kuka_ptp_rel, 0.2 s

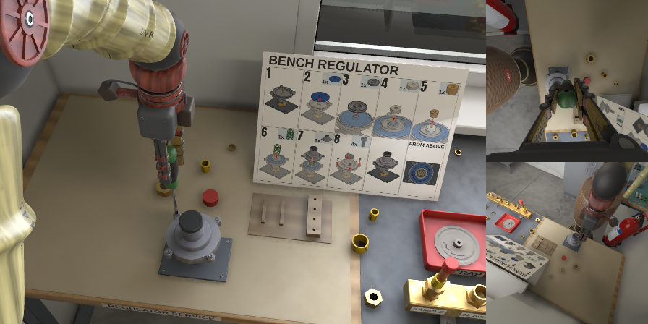R joints 4 -3 30 108 5 44 86, 486 -16 256, 1 6 -100, 100 -6 1, 30. Torso joints 249. Camera -37 -179 950, 61 4 -79, 7 -100 1

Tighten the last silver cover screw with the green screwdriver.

PTP_REL {A1 -0.23, A2 -0.35, A3 -0.13, A4 0.70, A5 -0.45, A6 -1.02, A7 25.16}
GRIP(21.3)
